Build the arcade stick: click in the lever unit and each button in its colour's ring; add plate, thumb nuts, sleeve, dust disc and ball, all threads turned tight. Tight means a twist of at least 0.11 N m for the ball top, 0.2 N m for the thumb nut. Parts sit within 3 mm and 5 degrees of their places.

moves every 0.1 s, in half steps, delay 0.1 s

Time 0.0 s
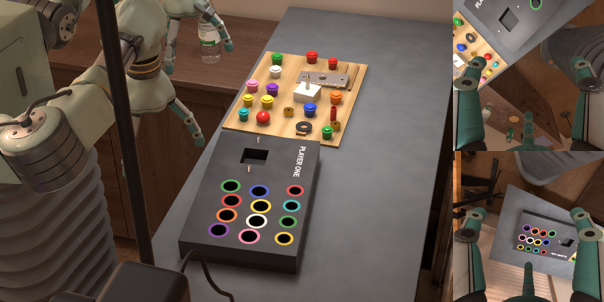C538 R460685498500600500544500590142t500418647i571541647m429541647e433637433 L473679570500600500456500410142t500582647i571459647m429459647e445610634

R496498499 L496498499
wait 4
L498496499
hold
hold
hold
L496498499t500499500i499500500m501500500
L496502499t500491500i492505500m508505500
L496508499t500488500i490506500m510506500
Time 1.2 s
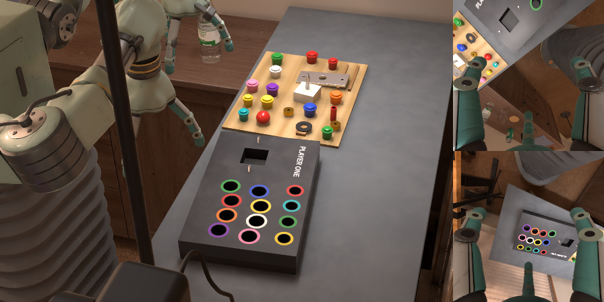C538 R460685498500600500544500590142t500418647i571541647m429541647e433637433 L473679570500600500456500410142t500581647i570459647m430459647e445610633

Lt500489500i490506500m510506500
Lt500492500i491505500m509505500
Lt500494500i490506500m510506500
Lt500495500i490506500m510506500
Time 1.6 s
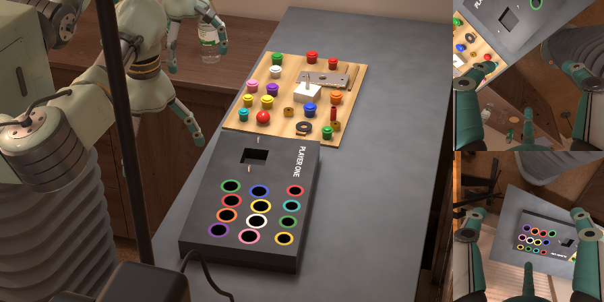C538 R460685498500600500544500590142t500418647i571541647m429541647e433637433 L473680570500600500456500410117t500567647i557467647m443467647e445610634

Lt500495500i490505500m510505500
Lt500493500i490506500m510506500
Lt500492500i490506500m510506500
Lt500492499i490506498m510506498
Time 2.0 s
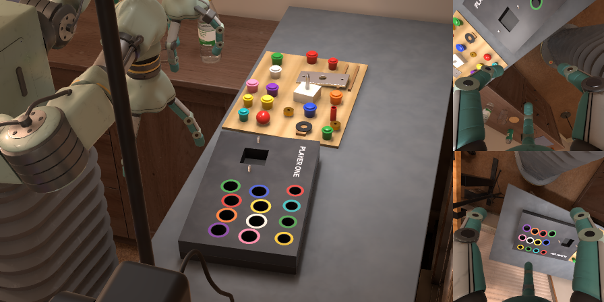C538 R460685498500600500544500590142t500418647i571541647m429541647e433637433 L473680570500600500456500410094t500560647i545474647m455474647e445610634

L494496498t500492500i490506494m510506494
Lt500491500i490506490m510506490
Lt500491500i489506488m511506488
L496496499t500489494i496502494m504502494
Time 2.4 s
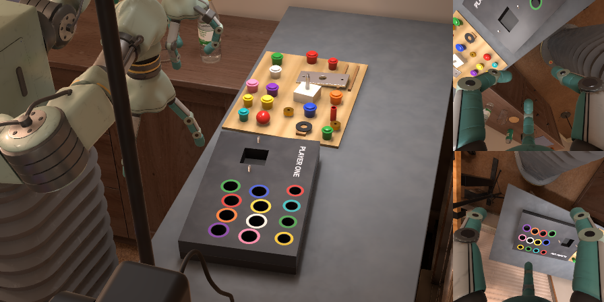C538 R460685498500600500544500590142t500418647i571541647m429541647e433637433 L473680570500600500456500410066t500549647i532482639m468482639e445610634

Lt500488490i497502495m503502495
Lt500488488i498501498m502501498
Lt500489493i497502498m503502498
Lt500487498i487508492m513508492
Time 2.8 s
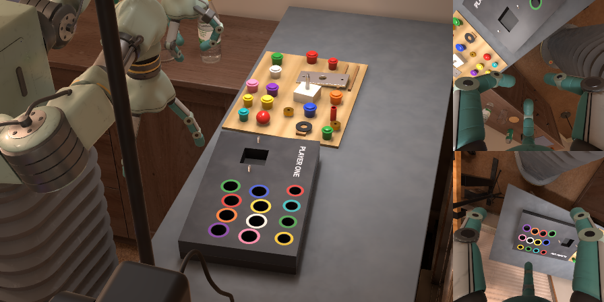C538 R460685498500600500544500590142t500418647i571541647m429541647e433637433 L473680570500600500456500410048t500534636i527484633m473484633e445610634

Lt500502502i499500500m501500500 B500501499
Lt500502498i502499501 B498508493
Lt500502497i503498502m497498502 B494519482
Lt500499497i503498501m497498501 B490533469
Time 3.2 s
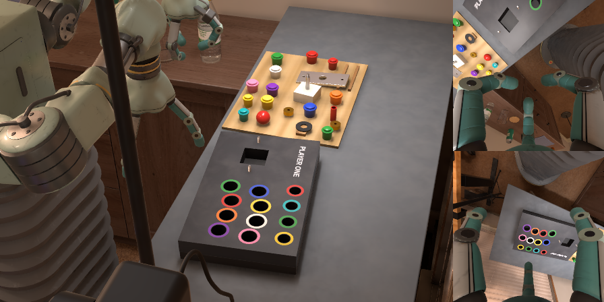C538 R460685497500600501545500590142t500418647i571541647m429541647e433637434 L473680569500600500455500411042t500531635i524486632m476486632e446610634

B488544458
R500496513 B486553451
B485557447
B485557447
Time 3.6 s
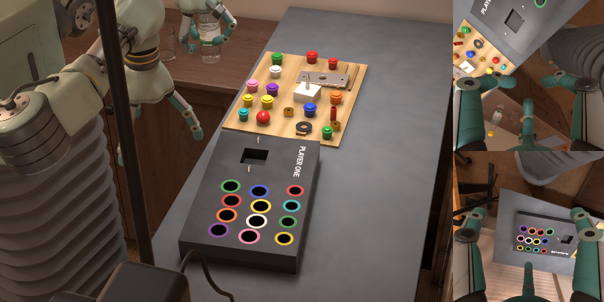C538 R459685506500600500555500584142t500418647i571541647m429541647e427637444 L481680576500600500445500416044t500530633i526485632m474485632e460611642

B487552450
B489544458
B491533468
B494521480
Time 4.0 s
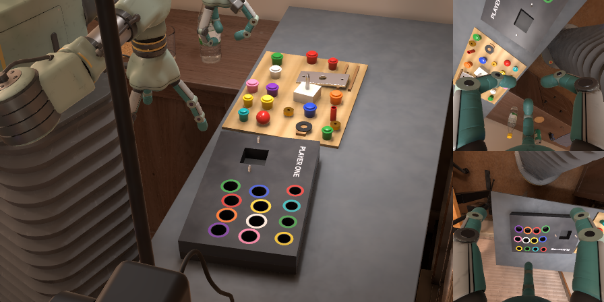C538 R461685515499600500565500576142t500418647i571541647m429541647e419637457 L492680581500600499435499424044t500530633i526485632m474485632e480610648

hold
hold
hold
hold
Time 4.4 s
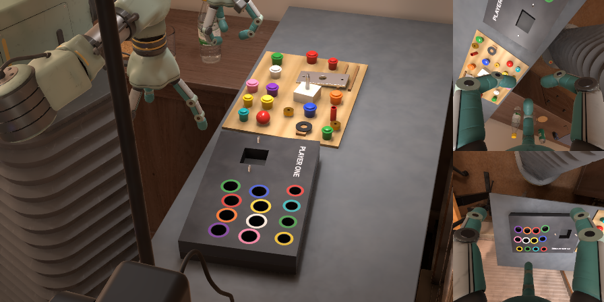C538 R461685516500600500567500574142t500418647i571541647m429541647e417637461 L493680581500600500433500426044t500530633i526485632m474485632e485610649

hold
hold
hold
hold
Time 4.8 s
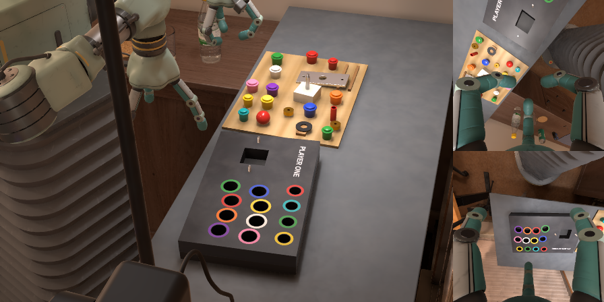C538 R461685516500600500567500574142t500418647i571541647m429541647e418637461 L493680581500600500433500426044t500530633i526485632m474485632e484611650

hold
R483498489 L502494504500496500500
R469498484 L513496515500492500500
R442498471 L538514539500482500500
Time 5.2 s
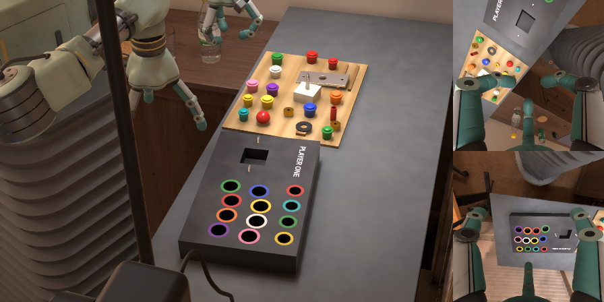C538 R460685515500600500567500574142t500418647i571541647m429541647e417637461 L494680581500600500434500425044t500530633i526485632m474485632e485610650

R417498457 L556538558500474500500
R397498444 L572562573500468500500
R386498435 L579574578501464498500
R381498432 L580580579501462498500
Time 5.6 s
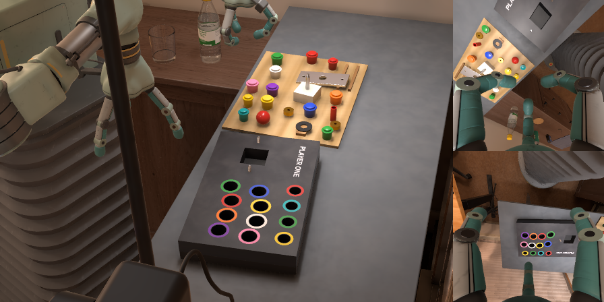C538 R448685508500600500567500574142t500418647i571541647m429541647e410638453 L503686590499600499444499417044t500530633i526485632m474485632e484617657

R378498429 L581582582501462498500
R378498432 L581584582501462498500
R378498432 L581584582501464498500
R383498436 L581586582504464498500
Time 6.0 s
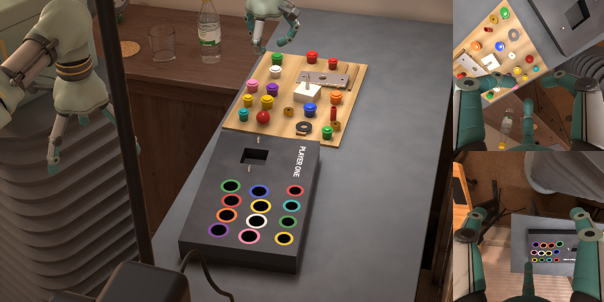C538 R430685497500600500567499574142t500418647i571541647m429541647e393640442 L516700603499600499463499407044t500530633i526485632m474485632e484630665

R389498438 L581586582504464498500
R409498451 L579588581504462498500
R434498464 L579588578501464498500
R462500481 L576590576501464498500
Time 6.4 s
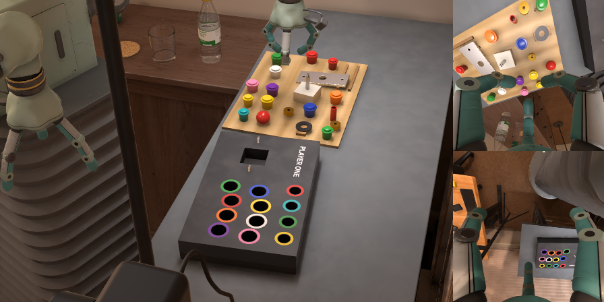C538 R413685488500600500567500574142t500418647i571541647m429541647e373641434 L529714615499600500482500402044t500530633i526485632m474485632e484636667

R482498491 L569588571501468498500
L551576555501476498500
L533558536501484498500
L514534518
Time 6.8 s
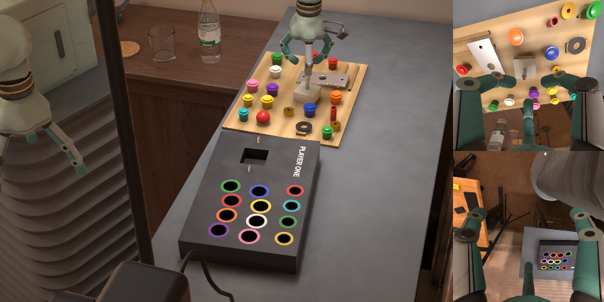C538 R410685486500600500567500574142t500418647i571541647m429541647e367641433 L540728626499600500499500400044t500530633i526485632m474485632e487645667

hold
L497502500
hold
hold
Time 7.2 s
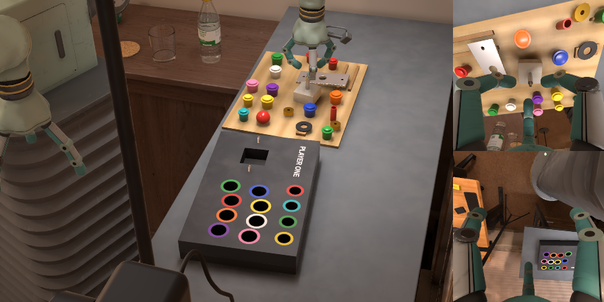C538 R410685486500600500567500574142t500418647i571541647m429541647e367641433 L542731627500600500501500400044t500530633i526485632m474485632e488648667

hold
hold
hold
R494498501
hold
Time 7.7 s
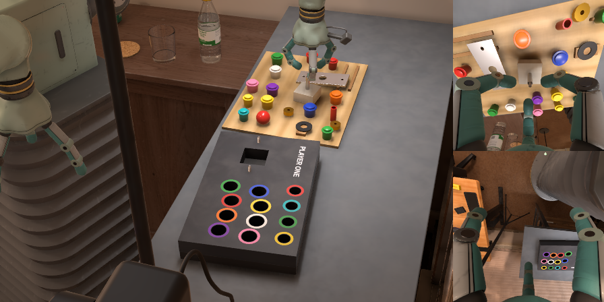C538 R410685486500600500567500574142t500418647i571541647m429541647e367641433 L542731627500600500501500400044t500530633i526485632m474485632e488648667

hold
hold
R496498499
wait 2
L492524501t500494500i497502500m503502500
L488548499t500493500i496502500m504503500
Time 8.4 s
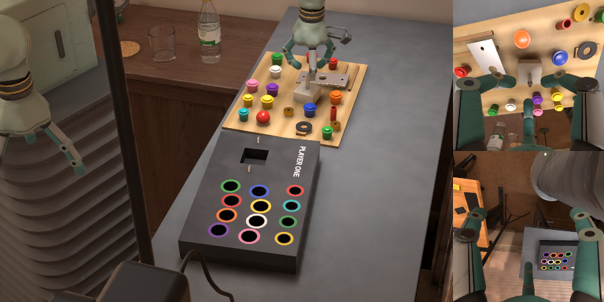C538 R410685486500600500567500574142t500418647i571541647m429541647e367641433 L542731627500600500501500400044t500530633i526485632m474485632e488648667

L487568500i496502500
L492564501t500496500i496502500m504503500
L494546501i496503500m504502500
L497526500t500498500i496503500m504502500
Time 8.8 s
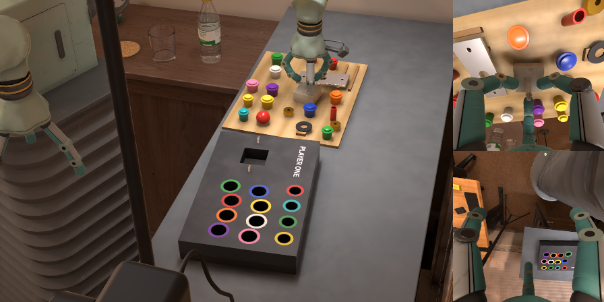C538 R410685486500600500567500574142t500418647i571541647m429541647e367641433 L541740627500600500501500400033t500523633i522487632m478488632e489653666

L497510500t500497500i496503500m504502500
Lt500497500i496502500m504502500
Lt500496500i496502500m504502500
Lt500496500i496502500m504502500
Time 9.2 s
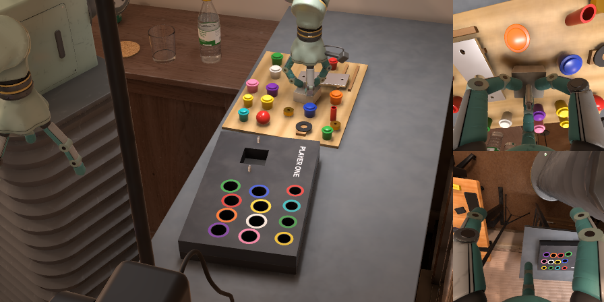C538 R410685486500600500567500574142t500418647i571541647m429541647e367641433 L541744627500600500501500400022t500519633i517491632m483490632e490655666

Lt500496500i496502500m504502500
Lt500496499i496502500m504503500
Lt500496499i496502500m504503500
Lt500496500i496502500m504503500
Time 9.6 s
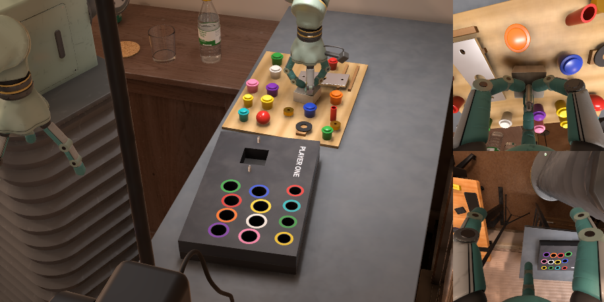C538 R410685486500600500567500574142t500418647i571541647m429541647e367641433 L541744627500600500501500400012t500515633i512493632m488493633e490655666

Lt500496500i496503500m504502500
Lt500501500i496503500m505502500
Lt500498498i497502497m504502497
Lt500493495i491505492m510506492
Lt500487491i485508486m515508486
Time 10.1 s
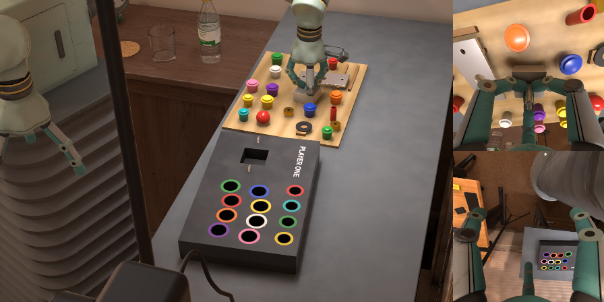C538 R410685486500600500567500574142t500418647i571541647m429541647e367641433 L541744627500600500501500400006t500513632i509495633m491495633e490655666

L496494499t500487491i484509486m516509485
L496480499m515509486
L494462495
L486432479498498499500
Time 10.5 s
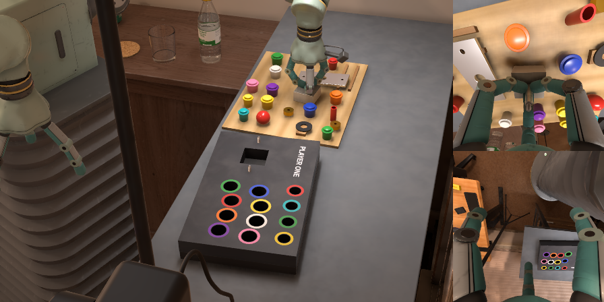C538 R410685486500600500567500574142t500418647i571541647m429541647e367641433 L541743627500600500501500400005t500511632i509495632m492495632e490655666

L474412458498494499500
L460408427498492499500
L447418404500488500500e508532496
L438438387500488500500e521584486
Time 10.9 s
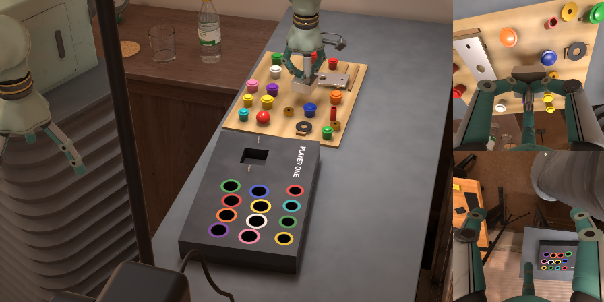C538 R410685486500600500567500574142t500418647i571541647m429541647e367641433 L537731620500600500504500400005t500511632i509495632m492495632e489649667

L436454380500486500500e530636470
L434468376500484500500
L432478375500484500500
R497496500 L429482372500484500500
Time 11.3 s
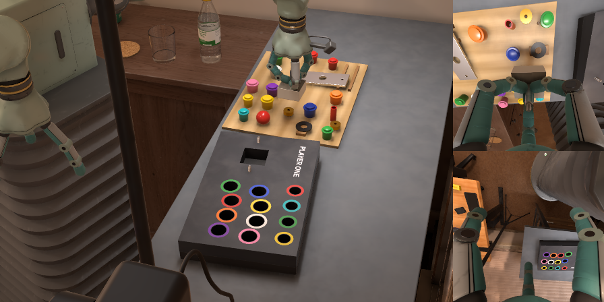C538 R410685486500600500567500574142t500418647i571541647m429541647e367641433 L528724601500600500511500401005t500511632i509495632m492495632e492665664

L429484370500484500500e558572398
L429488370500484500500e560538392
L430490371500484500500e559518387
L432496372500486500500e556510381
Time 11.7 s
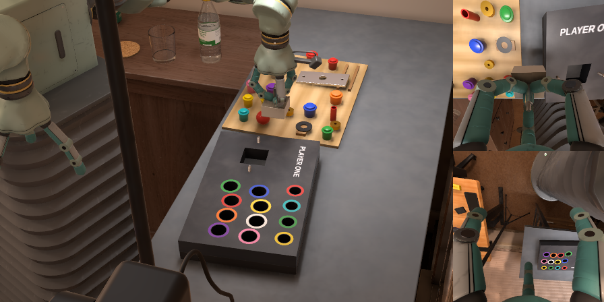C538 R410685486500600500567500574142t500418647i571541647m429541647e367641433 L517722580500600500520500402005t500511632i509495632m492495632e501680649

L435500374500486500500e551506378
L443508391500488500500e541500390
L453516411500490500500e530502412
L467522444500492500500e517502442
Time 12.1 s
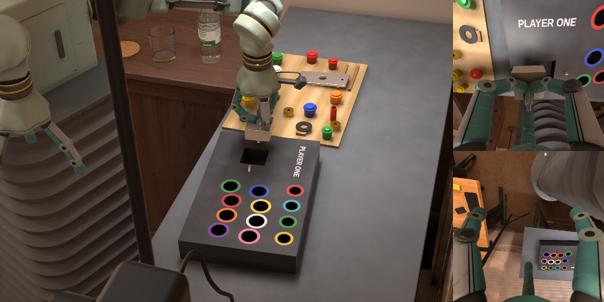C538 R410685486500600500567500574142t500418647i571541647m429541647e367641433 L507723561500600501527500404005t500511632i509495632m492495632e509681631

L481524473
L492522491
L497518500
hold
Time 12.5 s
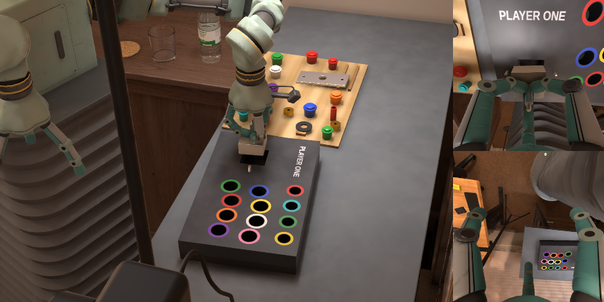C538 R410685486500600500567500574142t500418647i571541647m429541647e367641433 L504727555500600501530501405005t500511632i509495632m492495632e511682624

L499504502
hold
hold
hold
L498498499500502500500
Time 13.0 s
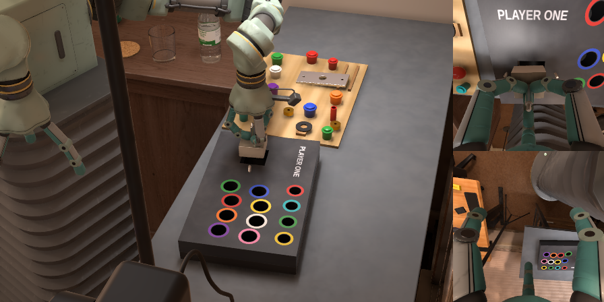C538 R410685486500600500567500574142t500418647i571541647m429541647e367641433 L504729555500600501530500405005t500511632i509495632m492495632e510683624

L501498496500504500500
L500498493500506500500
L500498493498506499500t500489492m515510485
L499502494
L500508497
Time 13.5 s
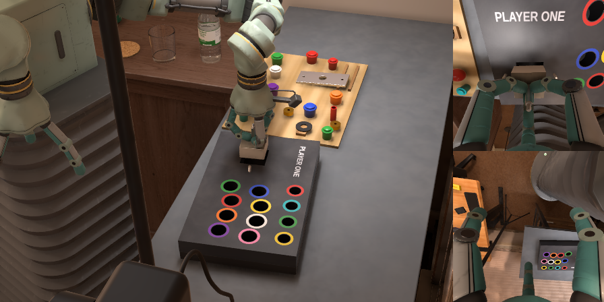C538 R410685486500600500567500574142t500418647i571541647m429541647e367641433 L505729555500600500528500404005t500511632i509495632m492495632e511683623

L497514500500502500500
L499516502
L499514502
L499514502
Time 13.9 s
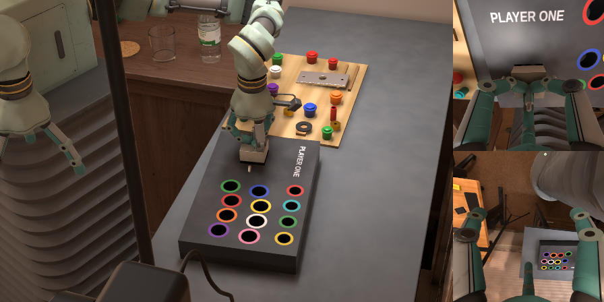C538 R410685486500600500567500574142t500418647i571541647m429541647e367641433 L505731554500600500526500404005t500511632i509495632m492495632e510684623

L497512500
L497510500
hold
hold
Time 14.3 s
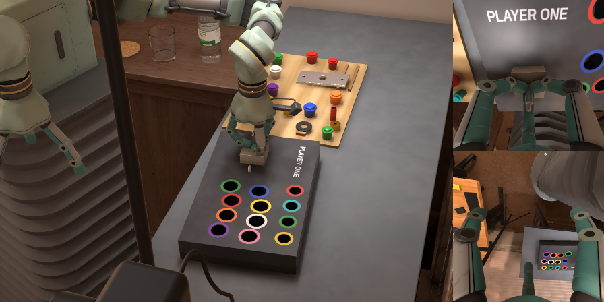C538 R410685486500600500567500574142t500418647i571541647m429541647e367641433 L505734554500600500526500403005t500511632i509495632m492495632e510685624

L497498500
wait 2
L497508500t500483487i478513478m521514477
L497518500t500480483i475515472m525516471
L497532500i475516471m525516470
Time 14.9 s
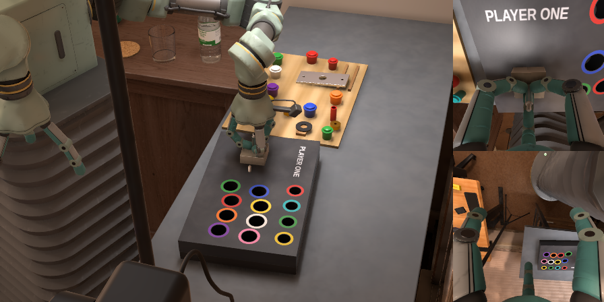C538 R410685486500600500567500574142t500418647i571541647m429541647e367641433 L505734554500600500526500403005t500511632i509495632m492495632e510685624

L499538502
L499544502
L499544502
L499538502
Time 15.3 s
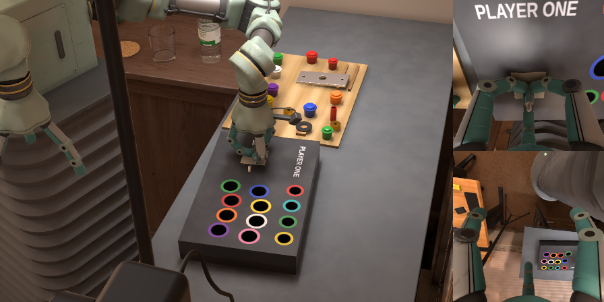C538 R410685486500600500567500574142t500418647i571541647m429541647e367641433 L505740554500600500526500403005t500511631i509495632m491495632e509688624

L499538502t500480483i474515472m526515471
hold
hold
Lt500480485i474516474m526516474
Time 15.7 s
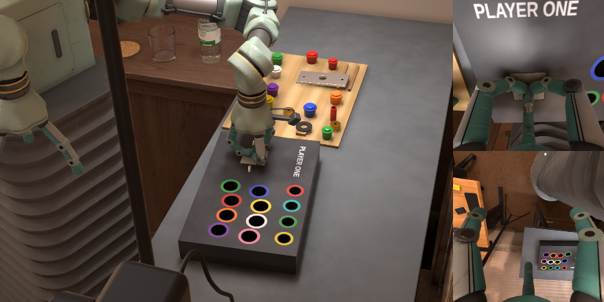C538 R409685486500600500567500574142t500418647i571541647m429541647e367641433 L505740554501600499526499404006t500511630i509494630m491494630e508689624

hold
L498526503t500490493i485510489m515509489
L498514503t500501500i499501500m501501500
L498506503t500502500i500500501m500500501
L498500503t500503501i502499501m498499501
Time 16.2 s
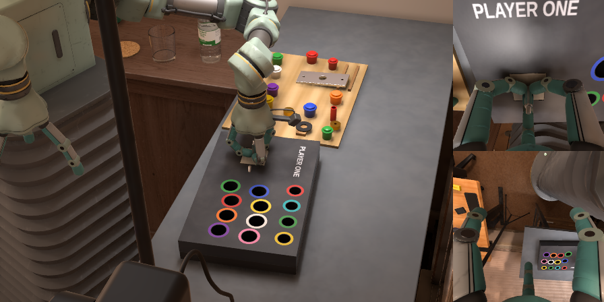C538 R409685486500600500567500574142t500418647i571541647m429541647e367641433 L505740554501600499526499404006t500511629i509493629m491494629e509689624

L498496503t500504501i503498501m497498501
L498490503t500509502i509496502m491495502
L496478502t500520503i519490503m481490503
L496464502t500524505i521489503m479489503
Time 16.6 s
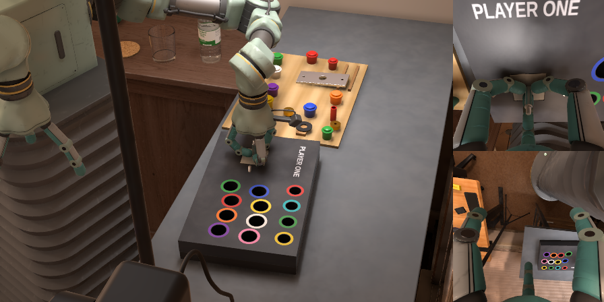C538 R410685486500600500567500574142t500418647i571541647m429541647e367641433 L505740554500600500526500403010t500514629i510493629m489493629e509688624

L498440503t500513503i512494502m488494502
L500410507t500503501i504498501m496498501
L501386518500498500500t500497499m501500500e514446505
L503372535500496500500i499501500
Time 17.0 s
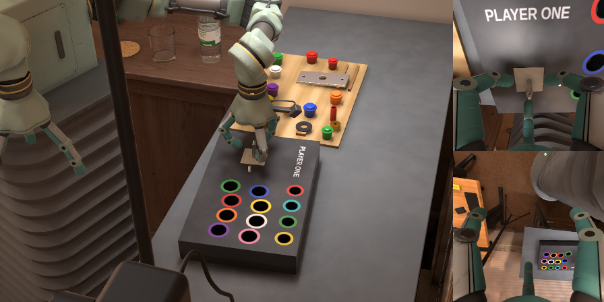C538 R410685486500600500567500574142t500418647i571541647m429541647e367641433 L505733555500600500526500403052t500535634i529483633m471483633e510684624

L507388563500494500500
L514422594500492500500
L517464619500490500500
L519498633502488501500
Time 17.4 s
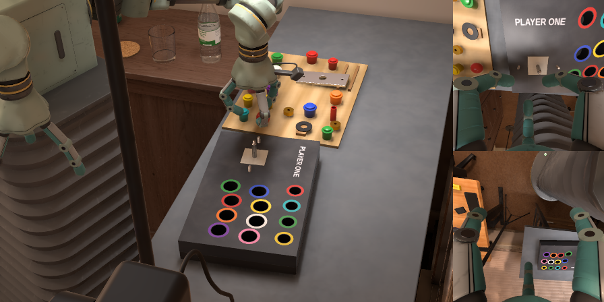C538 R410685486500600500567500574142t500418647i571541647m429541647e367641433 L507715562501600500529500404049t500532633i528484633m472483633e510674631

L520518639502488501500
L521526640500488500500
L521530640500488500500
L521528640500488500500
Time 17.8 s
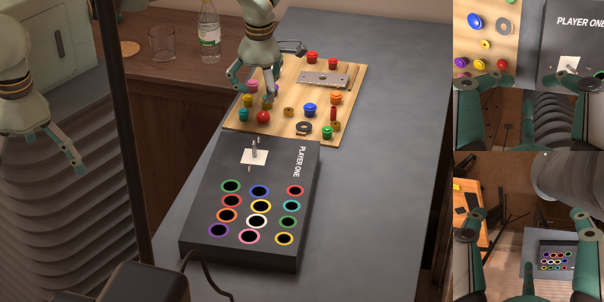C538 R410685486500600500567500574142t500418647i571541647m429541647e367641433 L510716584500600500535500406049t500532633i528484633m472483633e500668653

L520528639500488500500
L520528639501488498500
L520528639501488498500
L521528640501488498500e423432552
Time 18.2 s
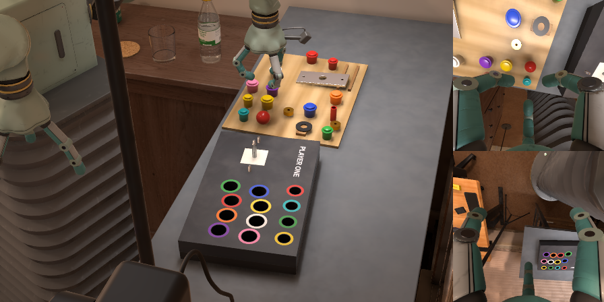C538 R410685486500600500567500574142t500418647i571541647m429541647e367641433 L514722606500600500541500409049t500532633i528484633m472483633e486654670

L521528640500488500500e430446542
L521530640498488499500e435460536
L521530640498488499500
L520532639501488498500
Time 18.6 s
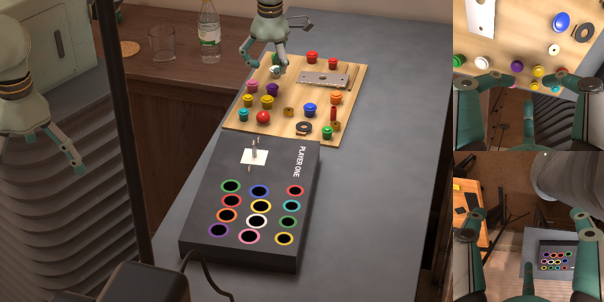C538 R410685486500600500567500574142t500418647i571541647m429541647e367641433 L518727628500600500547500412049t500532633i528484633m472483633e473644678

L520532639501488498500
L521532637501488498500
L522534635501488498500
L520536631501488498500
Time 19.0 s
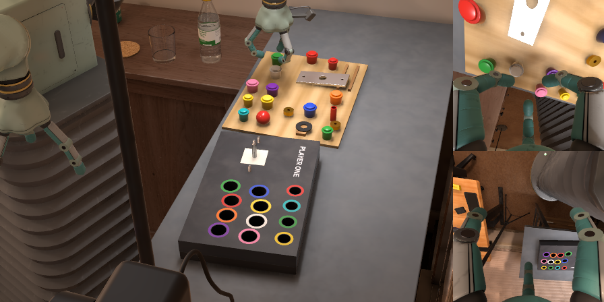C538 R410685486500600500567500574142t500418647i571541647m429541647e367641433 L521732647500600500552500414049t500532633i528484633m472483633e467640681

L516538613
L511536581500494500500
L503530548
L501518521
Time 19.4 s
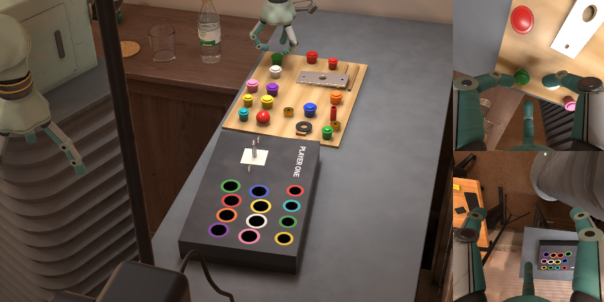C538 R410685486500600500567500574142t500418647i571541647m429541647e367641433 L525739669500600500557500418049t500532633i528484633m472483633e466642681

hold
hold
hold
hold
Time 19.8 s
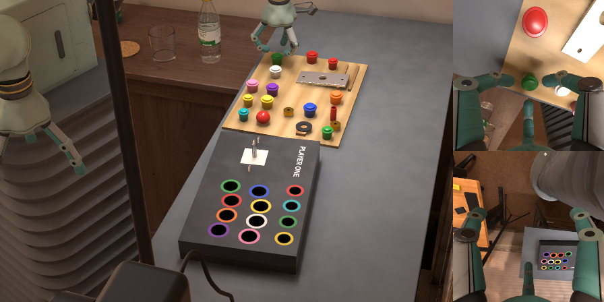C538 R410685486500600500567500574142t500418647i571541647m429541647e367641433 L525741672500600500557500418049t500532633i528484633m472483633e467643681

L491514498t500496500i495503500m505503500e502510501
L488530499e504516501
L487540497e507522500
L491536498i495502500m504503500
L496526499t500497500i495502500m504503500
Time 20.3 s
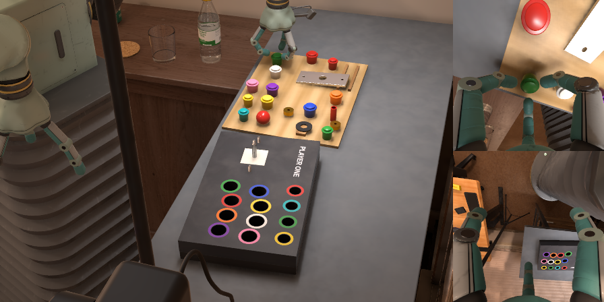C538 R410685486500600500567500574142t500418647i571541647m429541647e367641433 L524745671500600500557500418040t500529633i524486633m476486633e467645681

L497516500t500493500i495503500m504503500
Lt500495500i496503500m504502500
L498498499t500496500i496503500m504502500
L497482498t500497500i495503500m504502500
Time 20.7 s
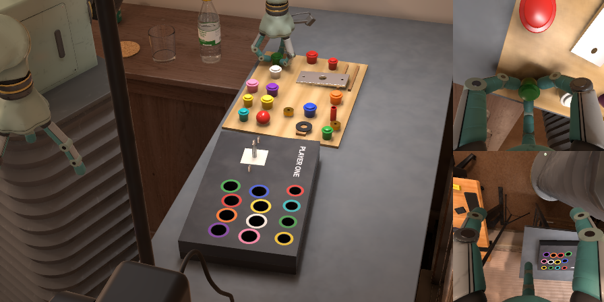C538 R410685486500600500567500574142t500418647i571541647m429541647e367641433 L524749671500600500557500418029t500523633i519489633m480489633e469647681

L496462492t500501499i499500499m501500499
L490436470t500499498i496502497m504502497
L484418442t500496497i493504494m507504495
L475414411t500494497i491505494m509505495
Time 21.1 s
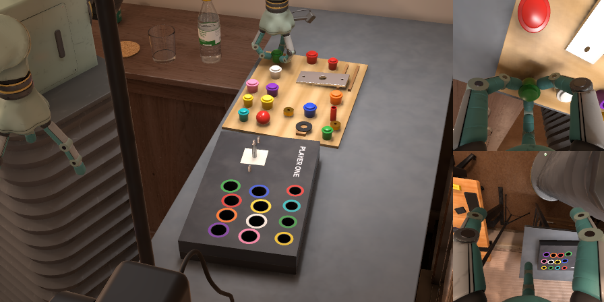C538 R410685486500600500567500574142t500418647i571541647m429541647e367641433 L524746671500600500557500418027t500523633i518490633m481489633e467645682

L471422390
L468436374i492504496m507504496e501484496
L467448366e513496493
L466458360e526510489
